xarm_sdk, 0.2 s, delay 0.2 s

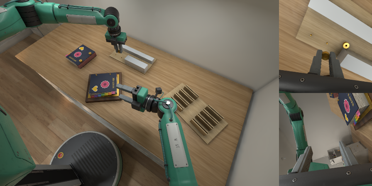R 476 -73 169, -32 94 -9, -12 -14 -98, 60. L 691 209 77, 0 -1 -100, 49 -87 1, 16. Base. Camera 344 -337 659, 33 36 -87, 70 -71 -3
right.set_servo_cartesian([476.0, -73.1, 169.2, -95.4, 9.0, 18.0])
right.set_gripper_position(460)
left.set_servo_cartesian([691.4, 208.6, 77.2, 179.6, -0.1, 29.5])
left.set_gripper_position(126)
base.move(0.0, 0.0, 0.0)

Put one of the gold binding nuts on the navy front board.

right.set_servo_cartesian([476.1, -73.2, 169.3, -95.4, 9.0, 18.0])
left.set_servo_cartesian([610.0, 159.8, 98.1, 179.9, 0.6, 63.3])
left.set_gripper_position(103)
base.move(0.0, 0.1, 0.0)
